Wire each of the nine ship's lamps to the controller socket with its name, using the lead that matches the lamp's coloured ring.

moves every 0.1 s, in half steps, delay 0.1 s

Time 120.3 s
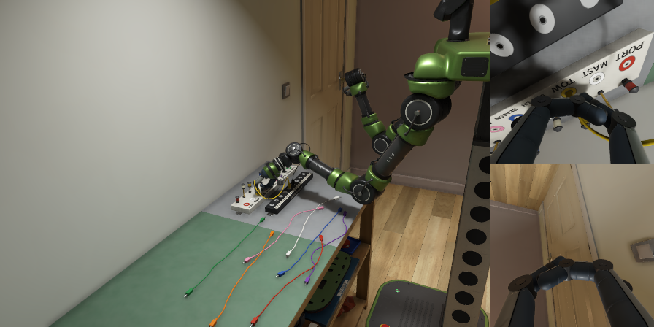C523 R631623755484554583401491487000t500483645i512479597m488520647e655664673 L504695631454587520419469450000t500518646i512521598m488480646e604670570

L543432472515492501500
L537418476526486502500
L528414480535480502500
L519414485542476501500
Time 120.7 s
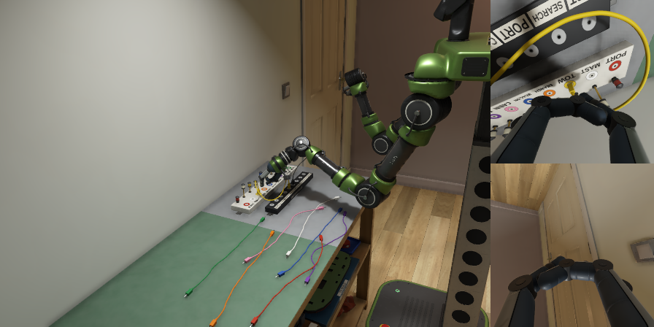C523 R631622755484553583401491487000t500483645i512479597m488520647e655664673 L510683628452583527423475442000t500518646i512521598m488480646e608672567

L513416484544476502500
L504420478544476502500
L496426467544474502500
L486442453544474502500
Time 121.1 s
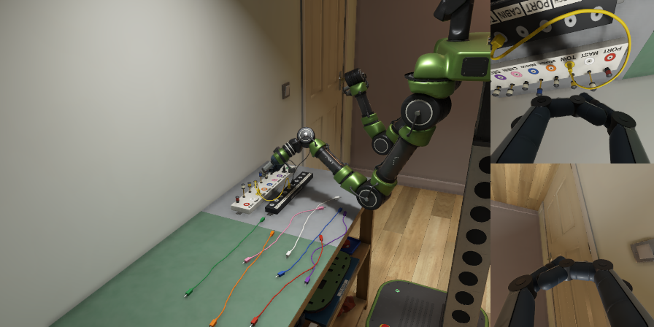C523 R631623755484554583401491487000t500483645i512479597m488520647e655664673 L511669625447574540432491427000t500518646i512521598m488480646e608673565

L477460439544474502500
L470478429543474504500
L469490424543472504500
L467498423543472504500
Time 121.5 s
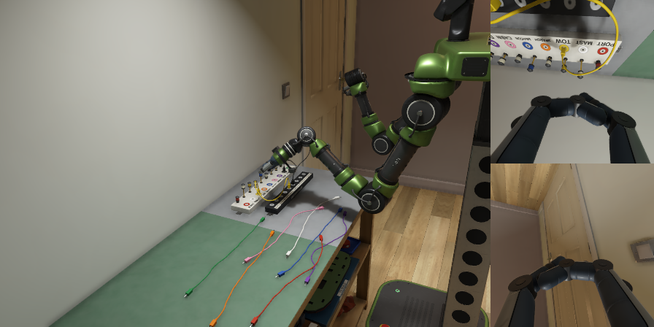C523 R631623755484554583401491487000t500483645i512479597m488520647e655664673 L506664615439563549444509418000t500518646i512521598m488480646e609675559

L467500423543472504500
L467500423543472504500
L467500423543472504500
L467502423543472504500
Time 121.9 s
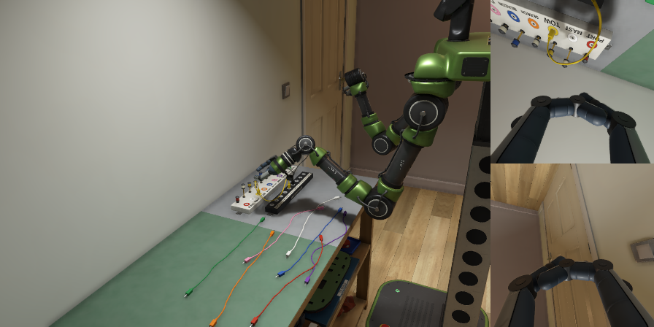C523 R631622755484553583401491487000t500483645i512479597m488520647e655664673 L500664603430549552457529415000t500518646i512521598m488480646e611677553

L469502424543472504500
L469502424543472504500
L468500426543470504500
L468502426541470503500
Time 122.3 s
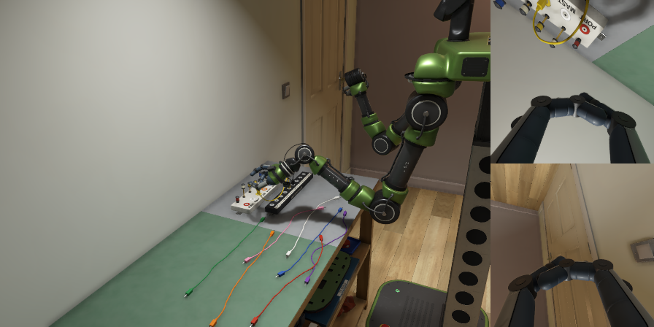C523 R631622755484553583401491487000t500483645i512479597m488520647e655664673 L495664590421535550470549418000t500518646i512521598m488480646e614678548

L467500428540470504500
L469502428540470504500
L469502428540470504500
L470502427541470503500
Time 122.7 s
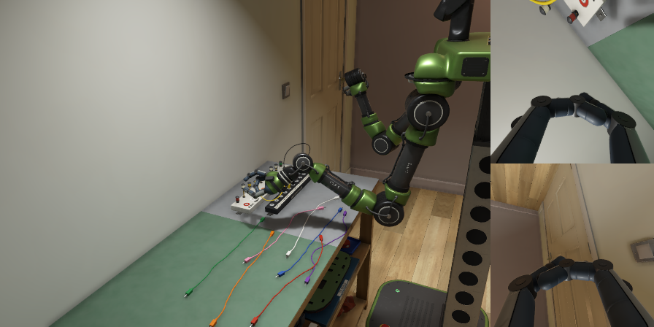C523 R631622755484553583401491487000t500483645i512479597m488520647e655664673 L489664579412522543482567428000t500518646i512521598m488480646e615678546

L469500428543470504500
L469500428543470504500
L469502428540470504500
L468500430540470504500
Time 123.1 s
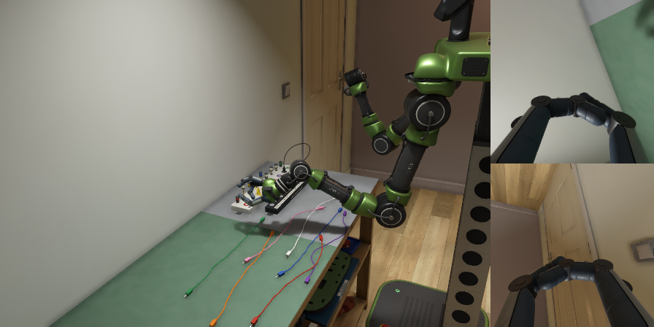C523 R631622755484553583401491487000t500483645i512479597m488520647e655664673 L482664565405510530492584446000t500518646i512521598m488480646e615678544

L469500428540468504500
L470500431540468504500
L470500431540468504500
L470500431540468504500
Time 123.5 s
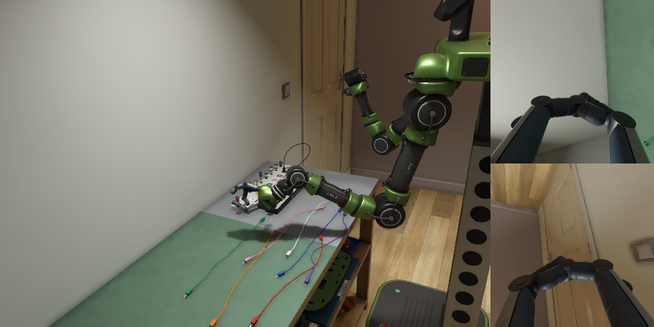C523 R631622755484553583401491487000t500483645i512479597m488520647e655664673 L478664555401503516497593463000t500518646i512521598m488480646e613678543

L467498432540470504500
L467500432540470504500
L469498433540468504500
L470498431540468504500
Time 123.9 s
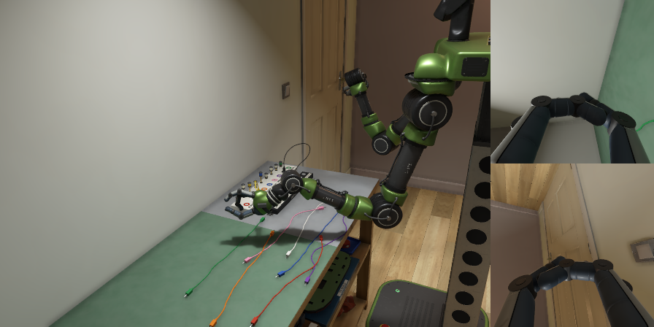C523 R631622755484553583401491487000t500483645i512479597m488520647e655664673 L472664543400499498499599485000t500518646i512521598m488480646e609677541

L469498433540468504500
L469500433540468504500
L467498432540468504500
L469498433540468504500
